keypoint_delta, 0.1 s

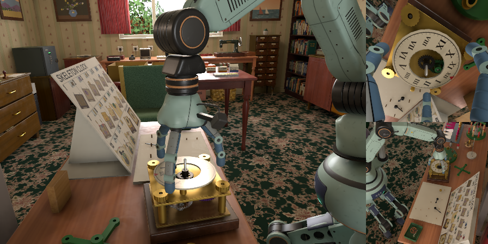R -3 253 461, 0 100 0, -98 0 -21, 137, tips 0 -76 147, 67 39 146, -66 38 146. Base. Camera 360, -1 33 94, 100 2 0

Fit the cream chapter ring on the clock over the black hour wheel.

R500483499503500501495500499t500500500i500499500m500500500
